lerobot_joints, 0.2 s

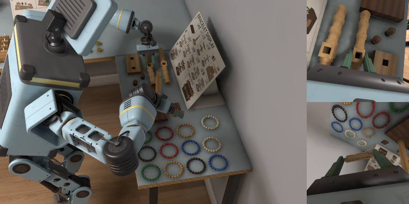R joints 147 61 -117 134 -116 66 -140, 493 -244 236, 63 7 -77, -51 79 -34, 89. L joints 95 49 -84 75 -67 69 -80, 553 264 19, -7 -54 -84, -99 12 0, 30. Torso joints 418. Base. Camera 92 -1253 1481, 21 64 -74, 96 -29 1
{"right_j1.pos": 147.4, "right_j2.pos": 61.4, "right_j3.pos": -116.5, "right_j4.pos": 134.3, "right_j5.pos": -115.7, "right_j6.pos": 65.7, "right_j7.pos": -139.6, "right_grip.pos": 81, "left_j1.pos": 94.5, "left_j2.pos": 48.8, "left_j3.pos": -83.9, "left_j4.pos": 74.9, "left_j5.pos": -67.4, "left_j6.pos": 68.6, "left_j7.pos": -80.4, "left_grip.pos": 27, "t1.pos": 418.3, "forward.pos": 0.0, "left.pos": 0.0, "turn_left.pos": 0.0}

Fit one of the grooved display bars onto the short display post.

{"right_j1.pos": 147.4, "right_j2.pos": 61.5, "right_j3.pos": -116.5, "right_j4.pos": 134.4, "right_j5.pos": -115.7, "right_j6.pos": 65.8, "right_j7.pos": -139.6, "right_grip.pos": 73, "left_j1.pos": 96.4, "left_j2.pos": 51.0, "left_j3.pos": -83.4, "left_j4.pos": 79.7, "left_j5.pos": -67.8, "left_j6.pos": 69.5, "left_j7.pos": -76.7, "left_grip.pos": 16, "t1.pos": 418.4, "forward.pos": 0.0, "left.pos": -0.1, "turn_left.pos": 0.0}
